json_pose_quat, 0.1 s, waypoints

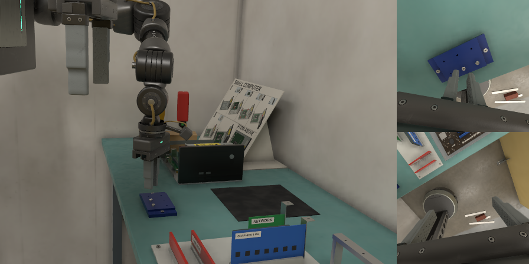R 425 -470 360, 0 0 -100, 0 -100 0, 110. L 466 -3 62, 0 0 -100, -39 -92 0, 17. Base. Camera 539 -981 411, 4 98 -21, 100 -3 4
{"right": {"position": [0.425, -0.470, 0.360], "rotation": [0.001, -1.000, 0.000, 0.000], "gripper": 0.110}, "left": {"position": [0.466, -0.003, 0.062], "rotation": [0.001, 0.980, -0.197, 0.000], "gripper": 0.017}, "base": [0.000, 0.000, 0.000]}

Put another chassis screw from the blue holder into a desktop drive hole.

{"right": {"position": [0.425, -0.469, 0.361]}, "left": {"position": [0.465, -0.005, 0.061], "rotation": [0.002, 0.980, -0.201, 0.003]}}
